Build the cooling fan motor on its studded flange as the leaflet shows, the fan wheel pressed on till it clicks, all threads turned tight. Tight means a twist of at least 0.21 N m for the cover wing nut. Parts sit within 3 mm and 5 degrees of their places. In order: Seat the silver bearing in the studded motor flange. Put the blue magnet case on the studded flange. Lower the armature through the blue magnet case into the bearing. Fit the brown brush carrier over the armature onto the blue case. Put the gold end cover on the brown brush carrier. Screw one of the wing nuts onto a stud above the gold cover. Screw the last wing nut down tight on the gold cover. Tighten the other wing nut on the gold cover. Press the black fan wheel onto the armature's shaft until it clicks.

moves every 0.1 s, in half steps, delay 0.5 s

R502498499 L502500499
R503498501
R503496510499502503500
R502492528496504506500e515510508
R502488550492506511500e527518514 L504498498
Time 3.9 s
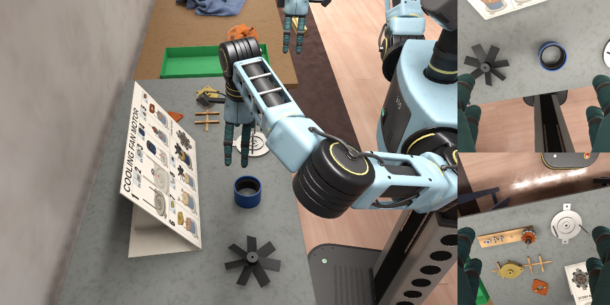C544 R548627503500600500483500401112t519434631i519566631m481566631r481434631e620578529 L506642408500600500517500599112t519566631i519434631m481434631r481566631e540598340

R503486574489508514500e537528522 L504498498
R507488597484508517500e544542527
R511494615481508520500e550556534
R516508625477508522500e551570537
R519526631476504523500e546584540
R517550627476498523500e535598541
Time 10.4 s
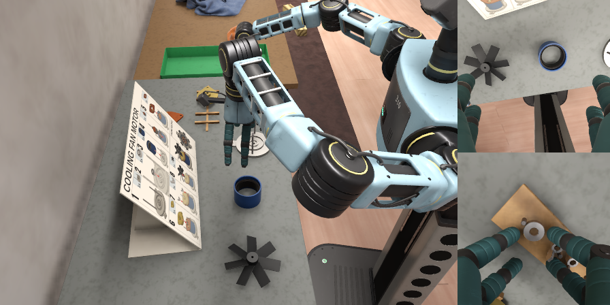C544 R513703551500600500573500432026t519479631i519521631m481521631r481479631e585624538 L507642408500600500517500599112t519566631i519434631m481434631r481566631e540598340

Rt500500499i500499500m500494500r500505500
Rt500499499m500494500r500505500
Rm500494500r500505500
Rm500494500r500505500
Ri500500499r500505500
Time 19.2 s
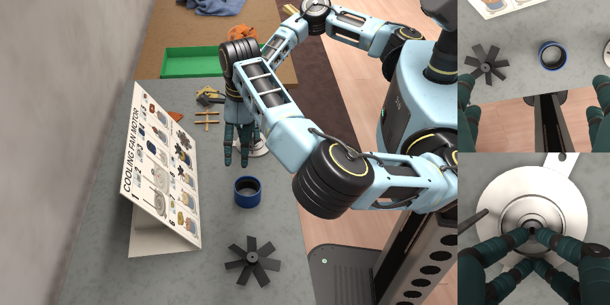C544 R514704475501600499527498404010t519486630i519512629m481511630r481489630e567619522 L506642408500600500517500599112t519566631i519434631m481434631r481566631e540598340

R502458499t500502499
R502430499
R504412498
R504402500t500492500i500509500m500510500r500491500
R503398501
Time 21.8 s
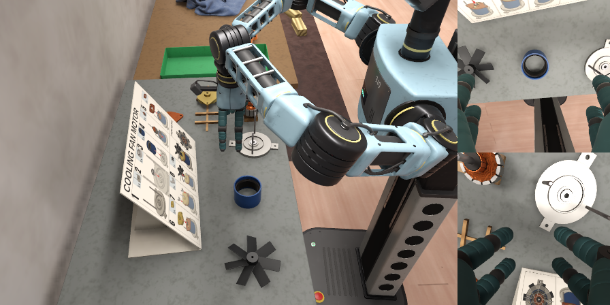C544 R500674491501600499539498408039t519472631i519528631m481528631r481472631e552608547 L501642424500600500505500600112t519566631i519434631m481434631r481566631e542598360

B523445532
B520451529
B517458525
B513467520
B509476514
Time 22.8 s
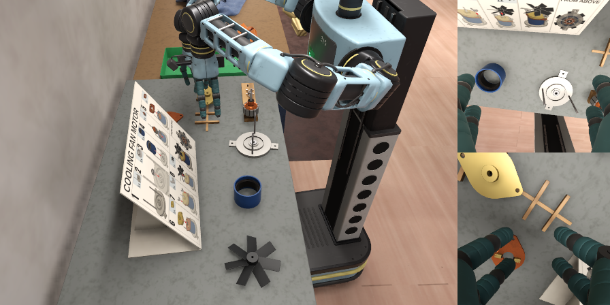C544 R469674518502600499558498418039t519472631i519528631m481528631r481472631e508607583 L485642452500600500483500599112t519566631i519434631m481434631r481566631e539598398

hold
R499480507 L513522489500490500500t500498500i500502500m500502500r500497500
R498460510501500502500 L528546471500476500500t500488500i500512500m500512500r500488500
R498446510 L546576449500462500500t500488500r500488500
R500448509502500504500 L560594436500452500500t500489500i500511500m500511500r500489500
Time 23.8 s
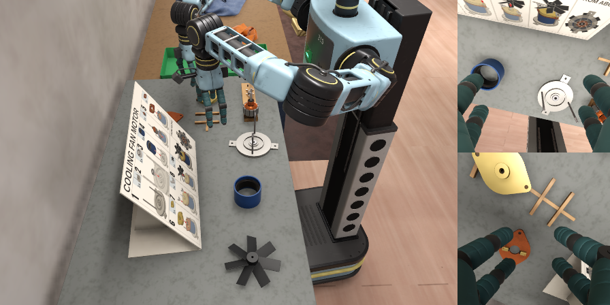C544 R468667519501600499558499419039t519472631i519528631m481528631r481472631e508605585 L490652445500600500465500594093t519554631i519445631m481445631r481555631e544602391

L563606432500448500500
L555588444499456498500
L543568459499466498500t500505499
L526540476499480498500
hold
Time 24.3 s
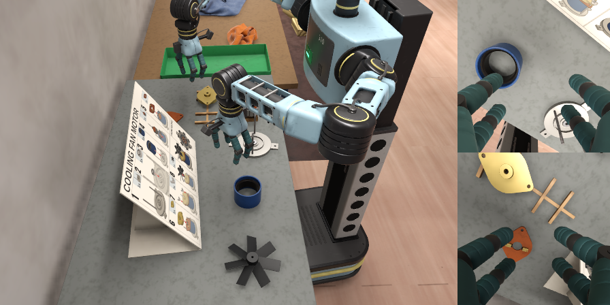C544 R468665520500600500558500419039t519472631i519528631m481528631r481472631e508604585 L503677430499600500430500571055t519538632i519467633m481467633r481532633e560613378

hold
hold
hold
hold
hold
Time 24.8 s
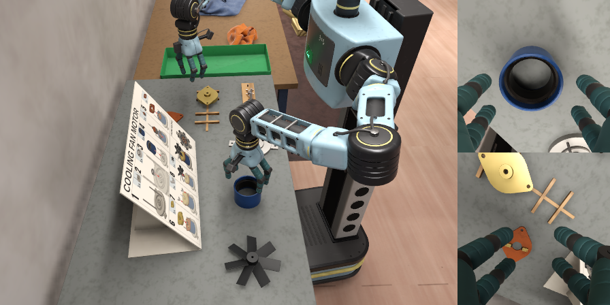C544 R468665520500600500558500419039t519472631i519528631m481528631r481472631e508604585 L511690421500600500416500554084t519550631i519450631m481450631r481550631e569620374

L503498501
hold
hold
L503520501
L504540500501500502500
L504550500
L503544501
L501528502
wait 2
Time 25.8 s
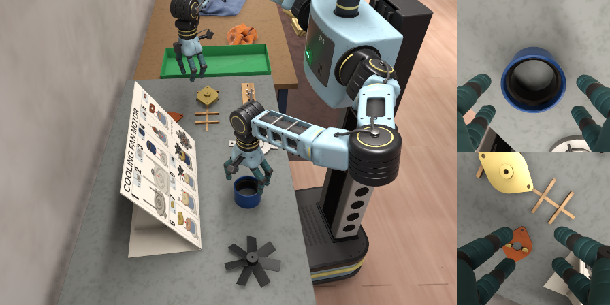C544 R468665520500600500558500419039t519472631i519528631m481528631r481472631e508604585 L512692421501600500416500554084t519550631i519450631m481450631r481550631e569620374

Lt500494500i500505500m500505500r500495500
Lt500488500i500511500m500511500r500489500
L502498499t500488500i500511500m500511500r500488500
Lt500488500i500511500m500511500r500489500
Lt500502500i500499500m500501500
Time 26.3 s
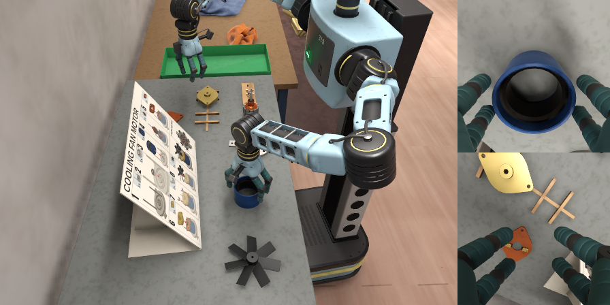C544 R468665520500600500558500419039t519472631i519528631m481528631r481472631e508604585 L512699421500600500416500554084t519550631i519450631m481450631r481550631e568622374

L503498501t500490499i500516499m500516499r500485499
Lt500479497i500533494m500532494r500470494
Lt500470493i500546487m500544487r500458487
Li500544487
hold
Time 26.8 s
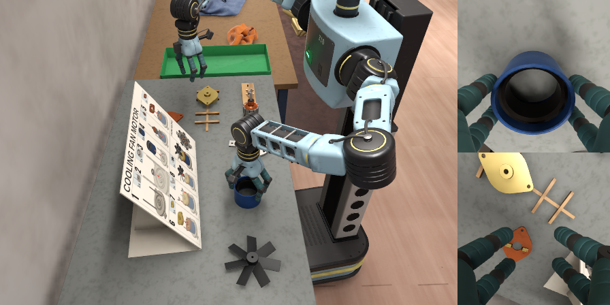C544 R468665520500600500558500419039t519472631i519528631m481528631r481472631e508604585 L512699421500600500416500554070t519542631i519456631m481457631r481541631e568622374

hold
L503494501
L503486501
L503466505
L502442514
L507424543e484470508
L511412573
L514410598
L514410611
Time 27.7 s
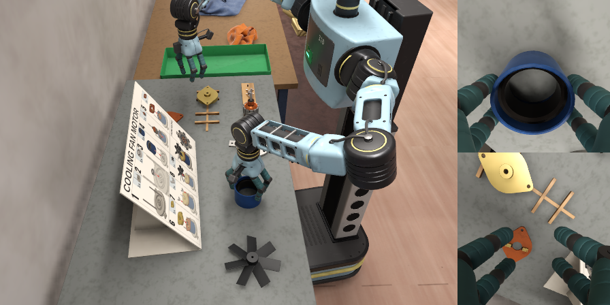C544 R468665520500600500558500419039t519472631i519528631m481528631r481472631e508604585 L512697421500600500416500554065t519539631i519458631m481460631r481539631e569622374

L515416619500498500500
L517424623
L518442629e410448568
L520458634e407450583
L520476637e407458594
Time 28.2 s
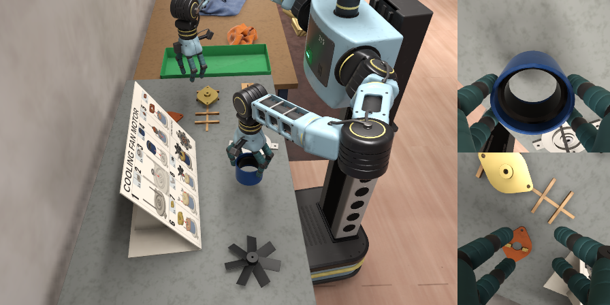C544 R468665520500600500558500419039t519472631i519528631m481528631r481472631e508604585 L513681435499600500416499553065t519539631i519458631m481460631r481539631e562615377

L520490633e414470597
L516500608e434480583
L513506578e453492563
L509506547
hold
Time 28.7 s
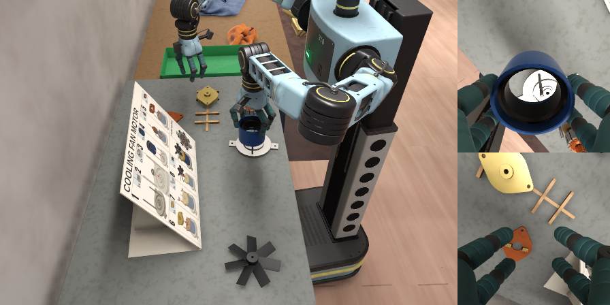C544 R468665520500600500558500419039t519472631i519528631m481528631r481472631e508604585 L516669461499600499415500553065t519539631i519458631m481460631r481539631e544604391

hold
hold
hold
hold
L502508499
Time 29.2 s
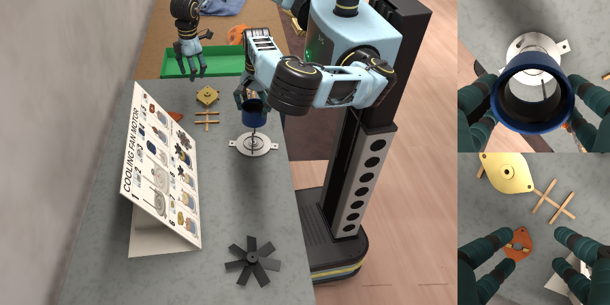C544 R468665520500600500558500419039t519472631i519528631m481528631r481472631e508604585 L518670477499600500415500553065t519539631i519458631m481460631r481539631e534602404

L501518497500502500500
L503528496
L503534496
L503552496
L502570499
L502582499
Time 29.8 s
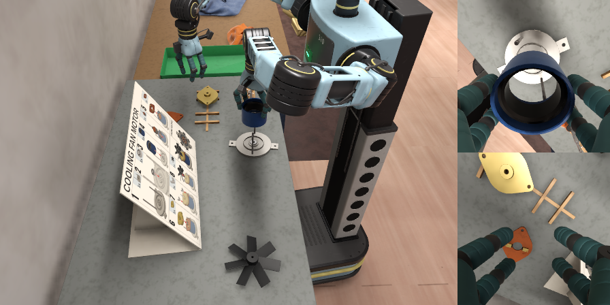C544 R468665520500600500558500419039t519472631i519528631m481528631r481472631e508604585 L518671477499600500415499553065t519539631i519458631m481460631r481539631e533602404

L502584499500500500500
L504570498
L504554498
L504536500
L503522501
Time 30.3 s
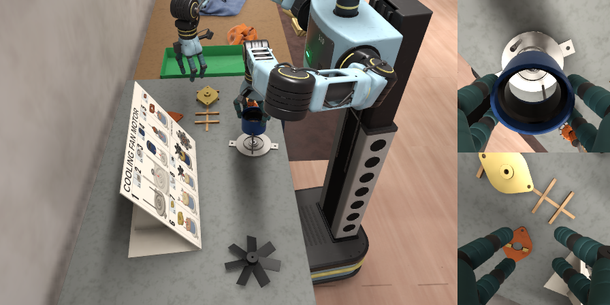C544 R468665520500600500558500419039t519472631i519528631m481528631r481472631e508604585 L518682477500600500415500553065t519539631i519458631m481460631r481539631e531608405

hold
hold
L502498499
hold
hold
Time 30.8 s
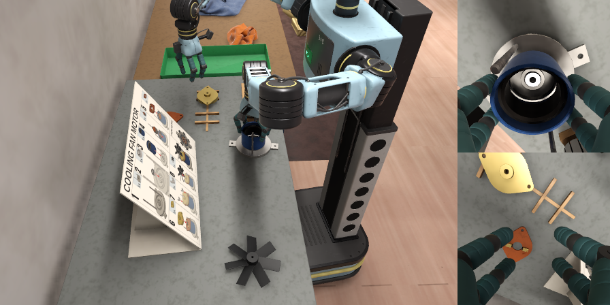C544 R468665520500600500558500419039t519472631i519528631m481528631r481472631e508604585 L518696477500600500416500553065t519539631i519458631m481460631r481539631e528614406

L502500499t499486499i501523497m501523497r501478497
Lt500501500i500499500m500501500r500499500
Lt500502500i500498500m500498500r500502500
Lt500504500i500496500m500496500r500504500
Lt500508500i500493500m500493500r500508500
Lt500509500i500492500m500492500r500509500
Lt500505500i500497500m500495500r500506500
Li500501500m500499500r500502500
L503486501
L503464501e506480495
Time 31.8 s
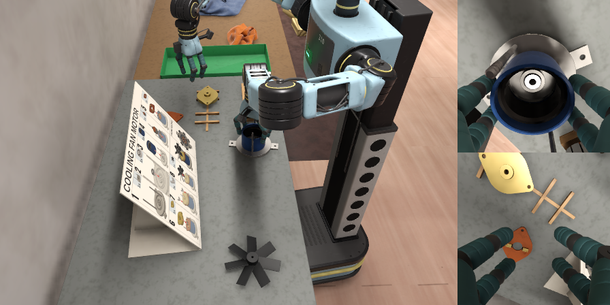C544 R468665520500600500558500419039t519472631i519528631m481528631r481472631e508604585 L518696477500600500415500553072t519543631i519455631m481456631r481542631e528614406

L502442499e512468492
L504428498m500501500e515462490
L501420493t499487501i500511500m500511500r500489500
L498416481
L488424452t500488500i500511500m500511500r500489500
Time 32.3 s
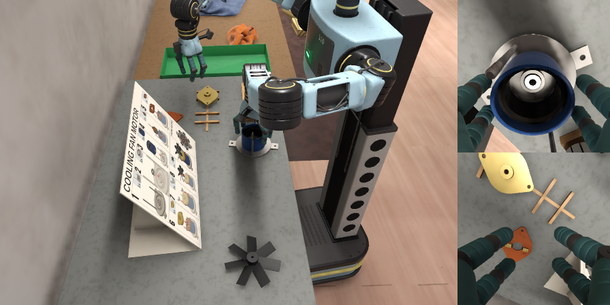C544 R468665520500600500558500419039t519472631i519528631m481528631r481472631e508604585 L518695477500600500416500553082t519549631i519451631m481451631r481549631e529613406

L478440417t500489500i500511500m500511500r500489500
L470456388t500488500i500512500m500512500r500488500
L467466372t500489500i500512500m500512500r500488500
R516500497500486500500 L466468365t500494500i500505500m500505500r500495500
R539504494500460500500 L465470364t500497500i500505500m500506500r500494500e586514434
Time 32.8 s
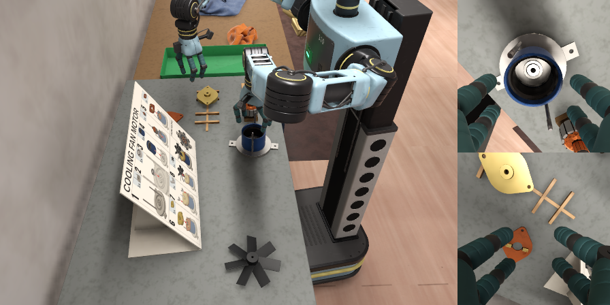C544 R468665520500600500558500419039t519472631i519528631m481528631r481472631e508604585 L518680475499600500415499553062t518538632i519460631m481459631r481541631e534605401

R571508490500428500500 L465470368t500496499i500505499m500505499r500495499
R599512485500398500500 L465472372t500492498i500511497m500511497r500489497
R619516480500378500500 L469476386t500500499i500502500m500502500r500498500
R628516480500366500500e506504513 L475480408t500502500
R633518480501362497500e503502505 L485486436
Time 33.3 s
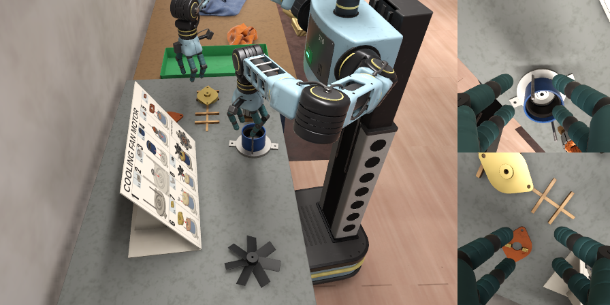C544 R469665520500600500561500421039t519472631i519528631m481528631r481472631e508605586 L511671452500600501416499554036t519525632i519473631m481472632r481528631e551608384

R633516480501360497500e498500496 L492492466t500502501
R633516480501362497500 Lm500499500
R629516482499364498500 Li500499500r500501500
R617514484499380498500
R594512488499402498500
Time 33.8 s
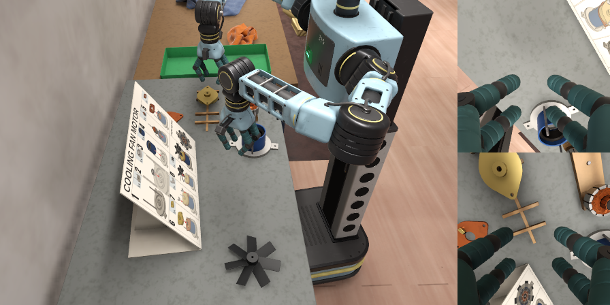C544 R490668516499600500599501487039t519472631i519528631m481528631r481472631e510606590 L504665428500600501416499554029t519523630i519478631m481477631r481522631e563611377

R565508491499432498500
R536504496
hold
hold
R503500501
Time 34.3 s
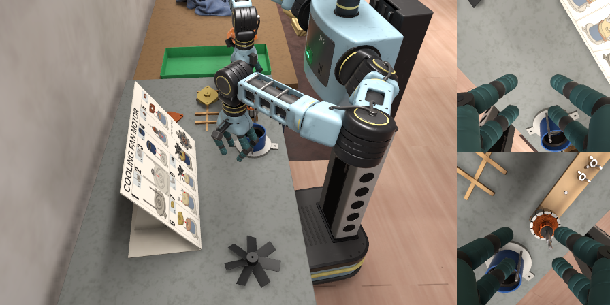C544 R516672512499600500568500573039t519472631i519528631m481528631r481472631e508606586 L503665425500600500416500554032t519524631i519476631m481476631r481524631e563611377

hold
R501504502499500498500
R499526503493500486500
R495552504486500476500
R494576505485500474500e506556535
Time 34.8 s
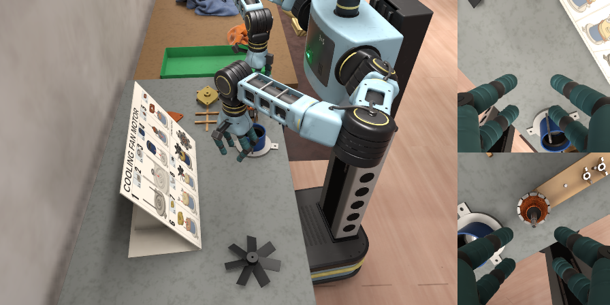C544 R522672511500600500550500587039t519472631i519528631m481528631r481472631e507607585 L503665425500600500416500554032t519524631i519476631m481476631r481524631e563611377

R496586506489500481500e502548523
R500576504e498538510
R504558503
R503532501
hold
hold
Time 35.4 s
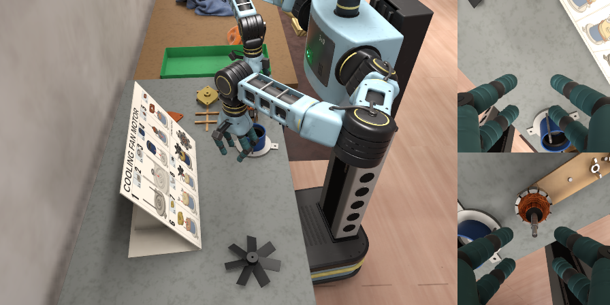C544 R521681511513599494550499587039t519472631i519528631m481528631r481472631e508615590 L503665425500600500416500553032t519524631i519476631m481476631r481524631e563611377

Rt500505500i500495500m500495500r500505500
R503500501
Ri500495500m500494500
Rt500505500i500495500m500494500r500505500
Rt500505500i500495500m500494500r500505500
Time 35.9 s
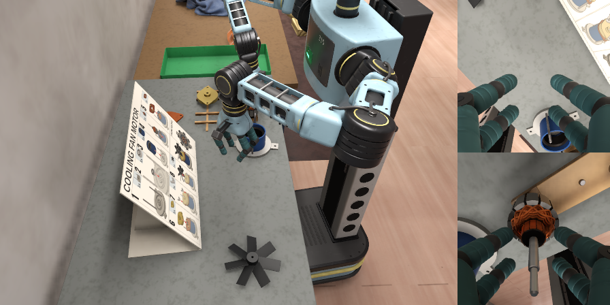C544 R521691511515598492550499587039t519472631i519528631m481528631r481472631e507619590 L503665425500600500416500553032t519524631i519476631m481476631r481524631e563611377

Ri500495500m500494500
Rt500505500i500495500m500494500r500504500
Rt500505500i500495500m500494500r500504500
Rt500499500i500499500m500494500r500504500
Rt500499500m500494500r500504501
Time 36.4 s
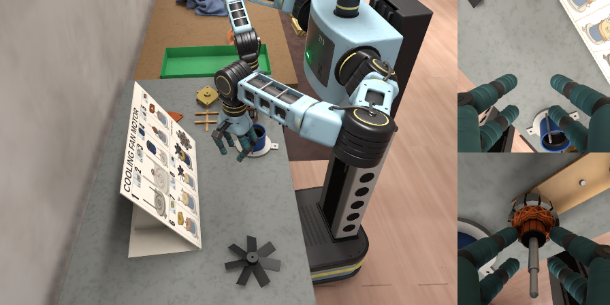C544 R521691511515599492550499587027t519479631i519522631m481521631r481478631e507619590 L503665425500600500416500553032t519524631i519476631m481476631r481524631e563611377

Rm500494499r500504500
Rm500494500r500505500
Rm500495500r500506500
Rm500495500
Rr500505500
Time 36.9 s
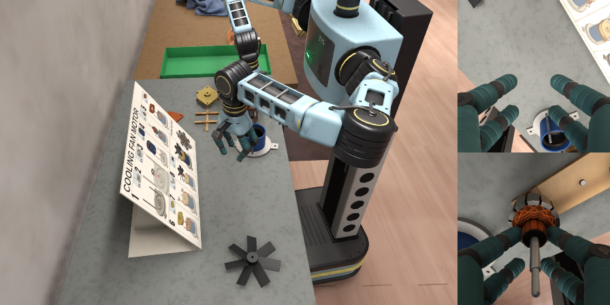C544 R521691511515599492550499587021t519481631i519519632m481513631r481484631e507619590 L503665425500600500416500553032t519524631i519476631m481476631r481524631e563611377

Rr500505500
Rt500501499i500498499r500502499
Rt500509497i500486495m500488494r500512494
Rt500517493i500475488m500477485r500523486
Rt500522490i500468483m500470479r500529480
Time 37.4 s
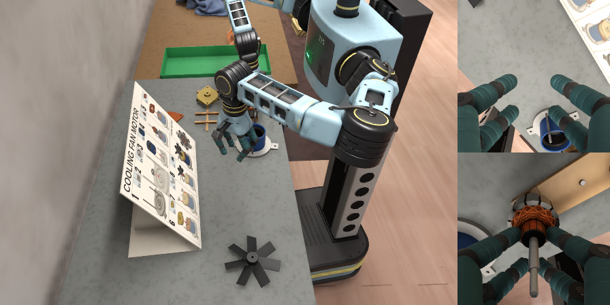C544 R521691511515599492550499587022t519481631i519519632m481505631r481490631e507619590 L503665425500600500416500553032t519524631i519476631m481476631r481524631e563611377

Rr500528481
Rt500520491
hold
hold
R501496502
R501490502
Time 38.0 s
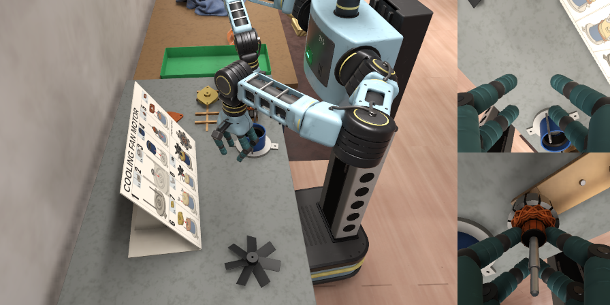C544 R521691511515599492550499587018t519483630i519517631m481503630r481493630e507619590 L503665425500600500416500553032t519524631i519476631m481476631r481524631e563611377

R500466500
R502436495
R503406479
R503384456
R505380427e480436427
R505388400503500501500
R506416375
R508446361
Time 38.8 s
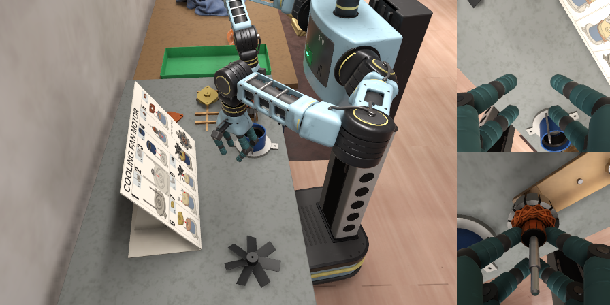C544 R521685511515598492550499587017t519483630i519517631m481503630r481493630e508615590 L503665425500600500416500553032t519524631i519476631m481476631r481524631e563611377

R509486367
R508520387
R505556429498500501500
R504580467
R501586493
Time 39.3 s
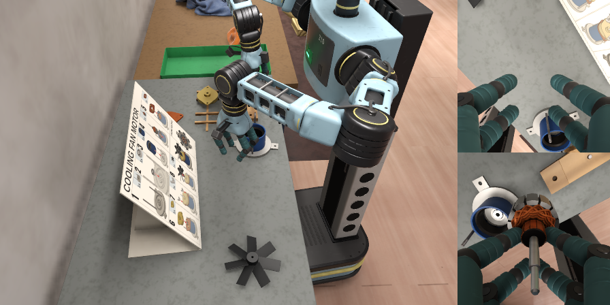C544 R521663493515599494550498587017t519483630i519517631m481503630r481493630e503604568 L503665425500600500416500553032t519524631i519476631m481476631r481524631e563611377

R502578504
R501550506
R502524504
hold
hold
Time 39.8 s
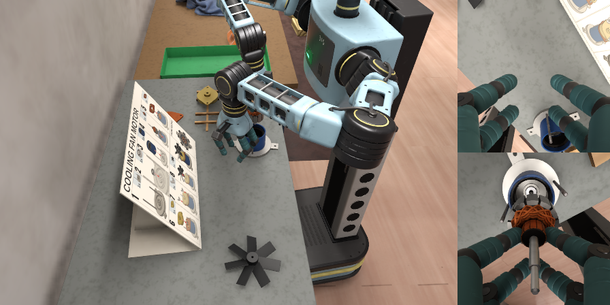C544 R522671474515599494550497587017t519483630i519517631m481503630r481493630e500608552 L503665425500600500416500553032t519524631i519476631m481476631r481524631e563611377

hold
hold
hold
R502496504501500502500
hold
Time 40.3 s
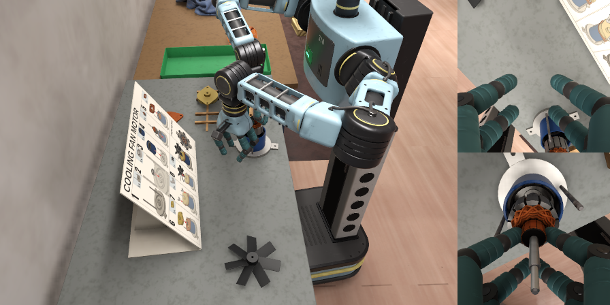C544 R522680474515599493550498587017t519483630i519517631m481503630r481493630e500611551 L503665425500600500416500553032t519524631i519476631m481476631r481524631e563611377

R503496505
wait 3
R501496502
R501498502
R501508502502500504500
R501520502
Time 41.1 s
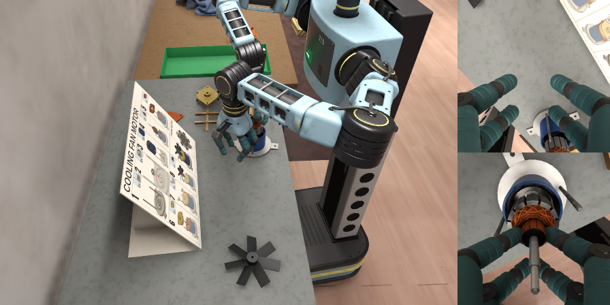C544 R522680474515599494550498587017t519483630i519517631m481503630r481493630e500611552 L503665425500600500416500553032t519524631i519476631m481476631r481524631e563611377

R502530504503500505500
R502534504
R504534503
R503534501
R503528501
R502522504
